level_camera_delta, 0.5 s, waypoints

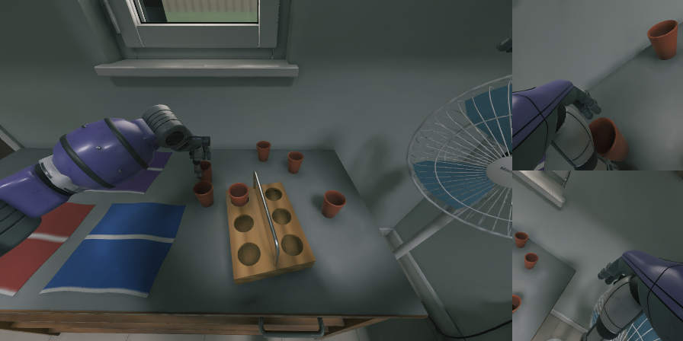R 377 27 254, 0 100 0, 0 0 100, 96, tips 15 -12 123, 21 106 124, 4 106 125, -13 107 122. L -179 371 440, 0 100 0, -1 0 -100, 76, tips 15 -1 124, 24 -92 126, 6 -92 125, -10 -41 66. Base. Head 0 42. Camera 1249, 0 67 74, 100 0 0

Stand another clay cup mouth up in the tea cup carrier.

R499500500 L500514500500500500491t500494500i500504500m500505500r500500499 B500500500 E499500
